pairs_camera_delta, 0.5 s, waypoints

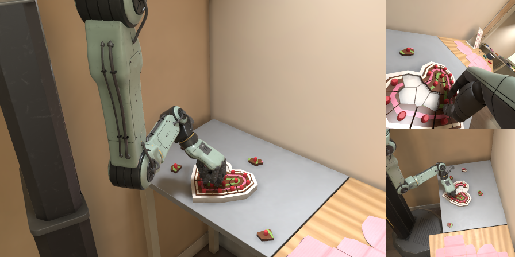R 64 180 1382, 4 85 52, 90 19 -38, 9, tips 19 36 148, 21 76 150, 8 53 78, -13 50 70. Camera 1719, -4 -85 -52

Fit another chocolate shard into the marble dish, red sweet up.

position x=+11 y=-11 z=-26 rotation rx=-0.2 ry=+0.4 rz=-0.1 grip=-1 thumb thumb_x=+0 thumb_y=+0 thumb_z=+0 index index_x=+0 index_y=+1 index_z=+0 middle middle_x=+0 middle_y=-1 middle_z=+10 ring ring_x=+0 ring_y=-2 ring_z=+9
